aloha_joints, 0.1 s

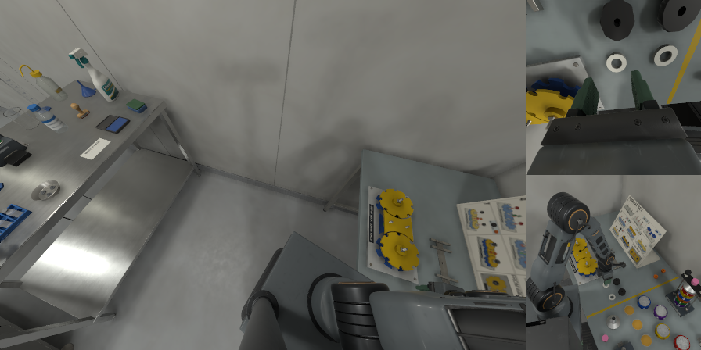R joints 56 25 136 2 19 17, 233 -254 924, 0 1 -100, -97 -26 -1, 53. Torso joints 588. Base. Camera -4 204 1600, 43 28 -86, 55 -84 0
[0.980, 0.443, 2.372, 0.030, 0.335, 0.302, 0.56, 0.588, 0.000, 0.000, 0.000]

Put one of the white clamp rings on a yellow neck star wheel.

[1.000, 0.467, 2.371, 0.014, 0.311, 0.297, 0.56, 0.588, 0.000, 0.000, 0.000]
